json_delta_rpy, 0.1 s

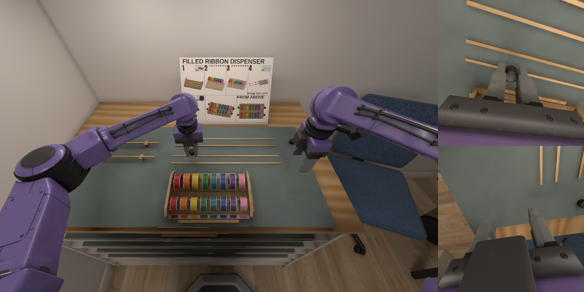R 467 -259 145, -1 0 -100, 100 0 -1, 57. L 566 105 67, -1 0 -100, 8 -100 0, 21. Base. Camera 129 0 593, 66 0 -75, 0 -100 0

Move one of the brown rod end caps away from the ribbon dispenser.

{"left": {"position": {"x": 9.2, "y": -4.8, "z": -8.3}, "rotation": {"roll": 0.0, "pitch": -0.2, "yaw": -1.0}, "grip": 0.00}}
